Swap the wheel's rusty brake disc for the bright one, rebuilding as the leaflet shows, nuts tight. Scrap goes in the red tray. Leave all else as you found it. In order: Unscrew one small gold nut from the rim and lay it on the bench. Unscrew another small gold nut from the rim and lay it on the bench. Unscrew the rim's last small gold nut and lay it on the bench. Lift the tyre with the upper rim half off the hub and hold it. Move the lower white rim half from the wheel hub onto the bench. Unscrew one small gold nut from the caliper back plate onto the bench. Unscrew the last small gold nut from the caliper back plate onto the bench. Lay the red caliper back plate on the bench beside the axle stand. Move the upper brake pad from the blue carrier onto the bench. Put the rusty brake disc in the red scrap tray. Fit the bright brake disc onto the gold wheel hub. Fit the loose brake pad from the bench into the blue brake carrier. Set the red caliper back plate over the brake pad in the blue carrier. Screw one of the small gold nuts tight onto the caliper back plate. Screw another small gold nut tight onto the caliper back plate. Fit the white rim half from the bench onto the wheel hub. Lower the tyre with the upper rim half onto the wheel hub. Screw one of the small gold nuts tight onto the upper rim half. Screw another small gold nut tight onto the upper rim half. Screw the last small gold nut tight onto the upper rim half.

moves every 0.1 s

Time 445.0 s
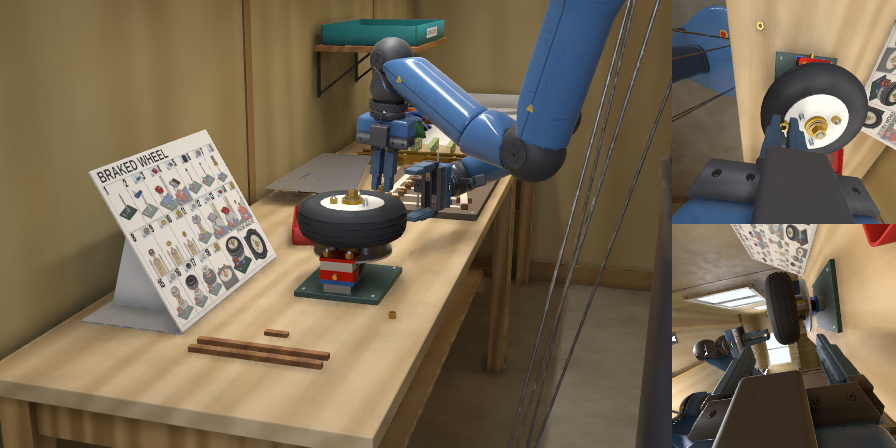C515 R536603675440500420500600500087e606560664 L518586626494600506405493530012e573558566

L481494534501460496500
L483496532499464496500
L486497527497469496500
L488499522497474496500
L491500516498482498500
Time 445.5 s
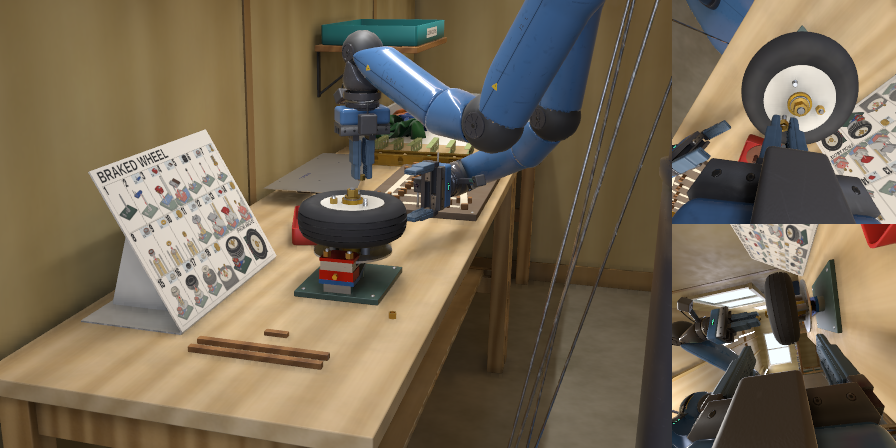C515 R536603675440500420500600500087e606560664 L510585641500600500404500472012e560550582

L495500510499489499500
L498500504500495500500
L499499501
hold
hold
hold
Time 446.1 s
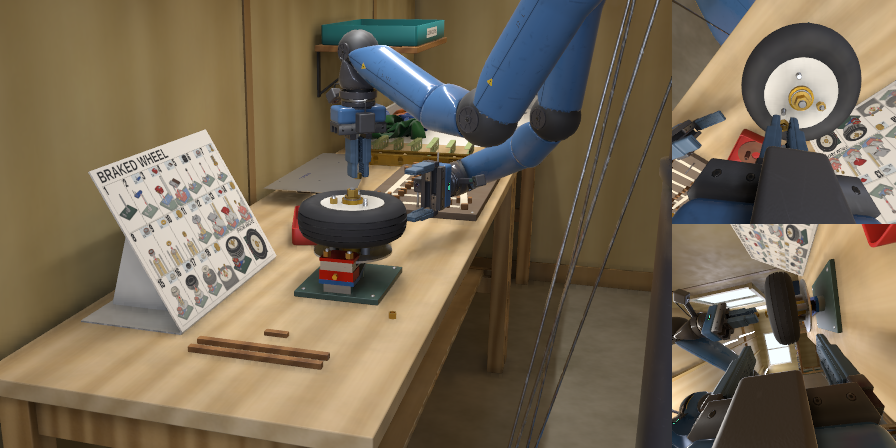C515 R536603675440500420500600500087e606560664 L509585643500600500406500466012e558548585

L501506499
L501511498
L501512498
L500510499
L500508500
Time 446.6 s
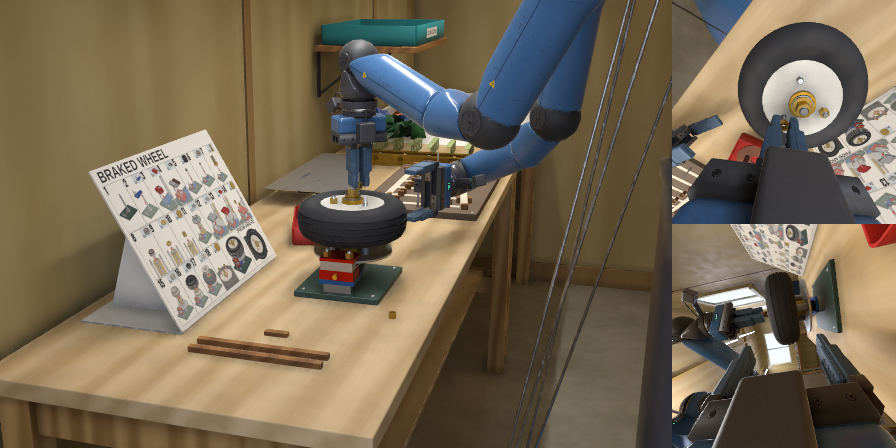C515 R536603675440500420500600500087e606560664 L509590643500600500406500466012e559549583

L500507500
L501507500
L500507499500504500500
L500504500500523500500
L500501500500543500500
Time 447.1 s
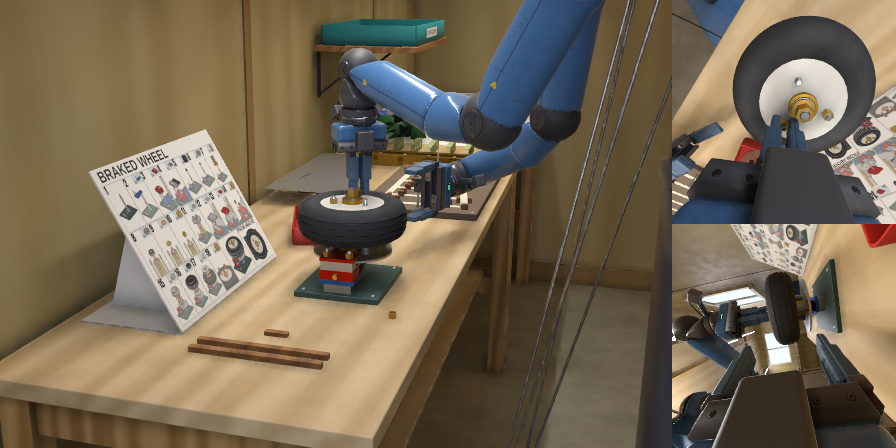C515 R536603675440500420500600500087e606560664 L509593643500600500402500480012e560549583

L499501500500553500500
L499501500500556500500
L500501500500556500500
L500501500500555500500
L500501500500556500500
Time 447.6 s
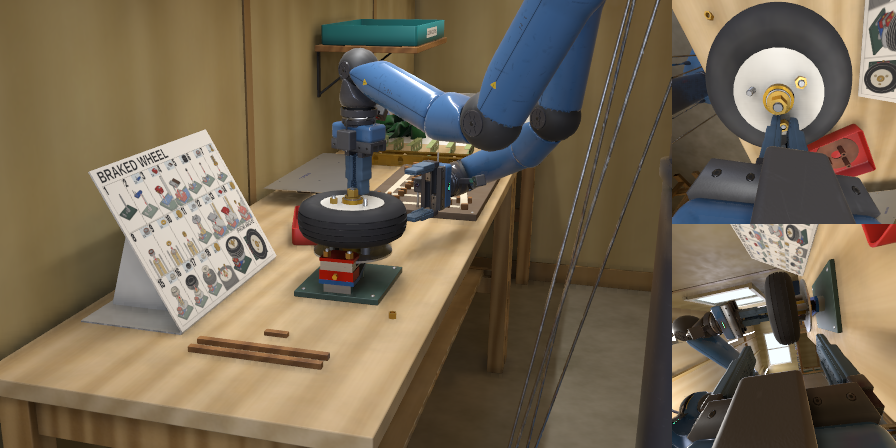C515 R536603675440500420500600500087e606560664 L509593643500600500432500573012e560549583

L500501500500556500500
L500501500500555500500
L499501499500556500500
L499501500500556500500
L500501500500555500500
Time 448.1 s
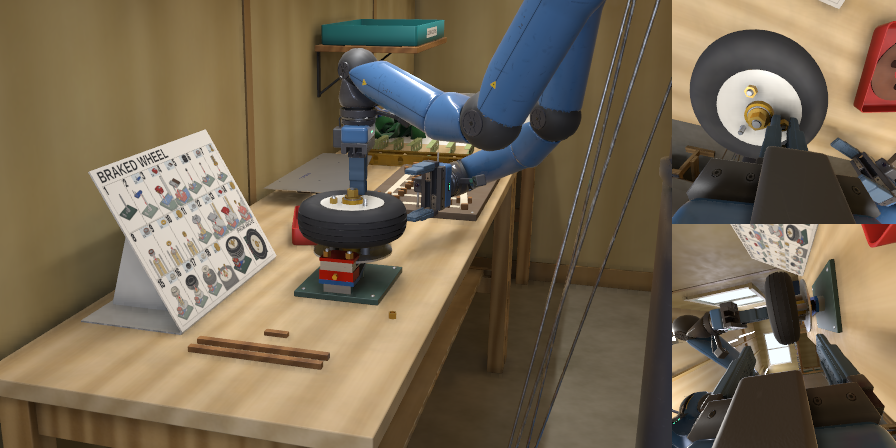C515 R536603675440500420500600500087e606560664 L509593643500600500530500595012e560549583

L500501500500555501500
L500501499500556501500
L500501499500556500500
L500501499499555500500
L500501499500555501500
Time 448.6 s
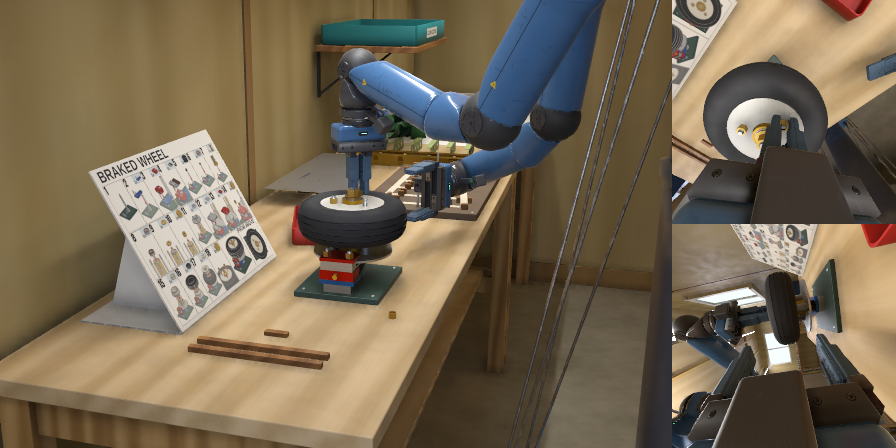C515 R536603675440500420500600500087e606560664 L509593643500600500597500522012e560549583

L500501499500555501500
L500501499500555500500
L500501499500556500500
L500501499500556501500
L500501499500555501500
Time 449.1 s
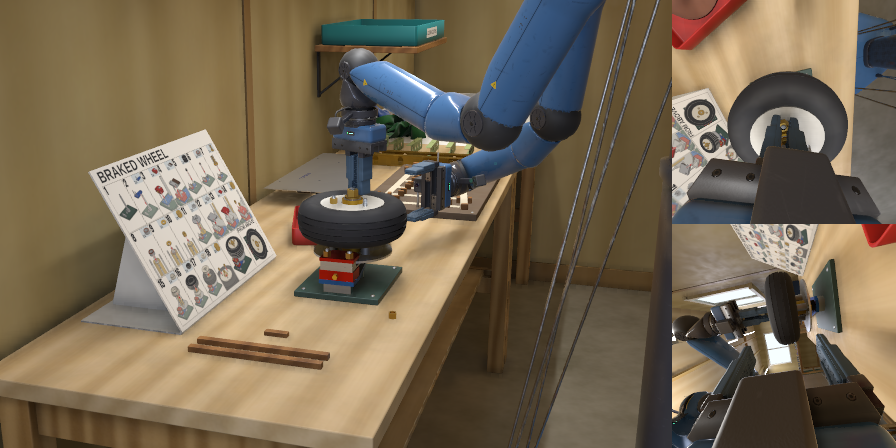C515 R536603675440500420500600500087e606560664 L509593643500600500568500426012e560549583

L499501499500555500500
L499501499500555500500
L499501499500555501500
L499501499500552501500
L499501499500533500500
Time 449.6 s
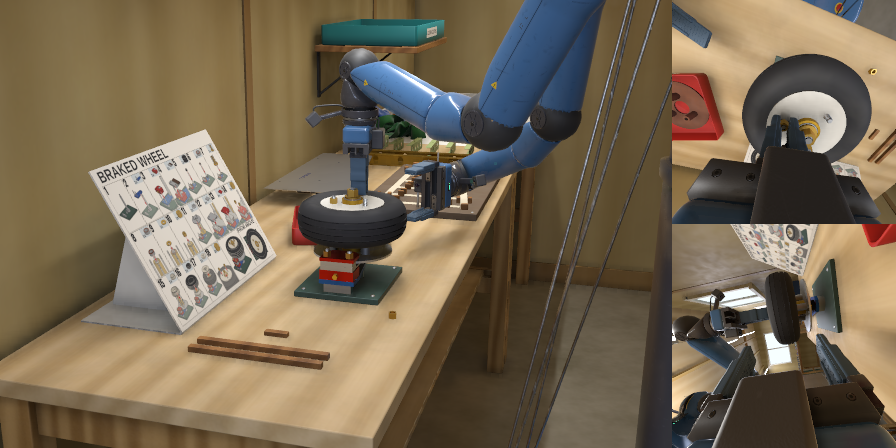C515 R536603675440500420500600500087e606560664 L509593643500600500473500404012e560549583

hold
hold
hold
L499501499500500500510
L499501499500500500506
hold
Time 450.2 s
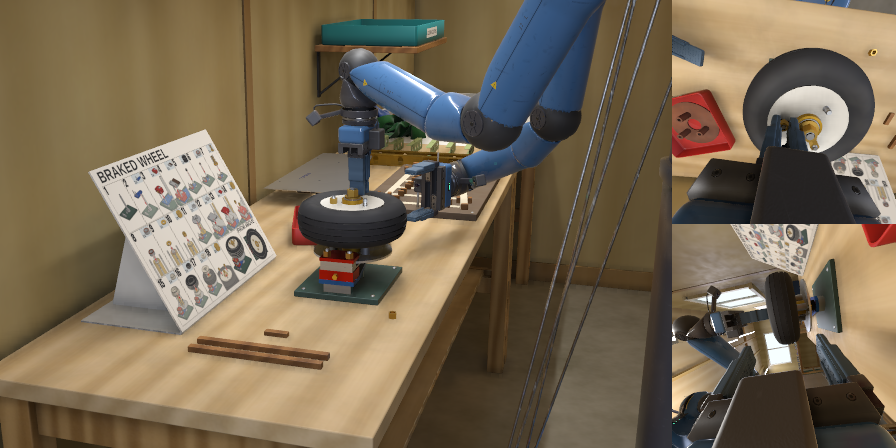C515 R536603675440500420500600500087e606560664 L509593643500600500463500407012e560549583

hold
hold
hold
L500495499
L499485500
